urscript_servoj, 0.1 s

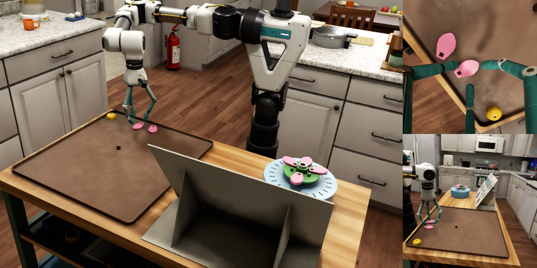R joints 79 91 -81 116 -92 86 -91, 367 -414 48, 0 1 -100, 43 -90 -1, 44, tips 0 -28 199, 24 15 199, -24 15 199. Torso joints 343. Base. Camera 1444 299 728, -80 -33 -50, -41 91 5
servoj([1.3791, 1.5915, -1.4185, 2.0185, -1.6022, 1.4936, -1.5881])
rq_move(191)
set_thumb([0.000, -0.028, 0.199])
set_index([0.024, 0.015, 0.199])
set_middle([-0.024, 0.015, 0.199])
set_torso([0.343])
set_base([0.000, 0.000, 0.0000])

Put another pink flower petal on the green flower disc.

servoj([1.3754, 1.5921, -1.4221, 2.0185, -1.6057, 1.4866, -1.5885])
rq_move(189)
set_thumb([0.000, -0.029, 0.199])
set_index([0.025, 0.015, 0.199])
set_middle([-0.026, 0.015, 0.199])
set_base([0.000, 0.000, 0.0001])
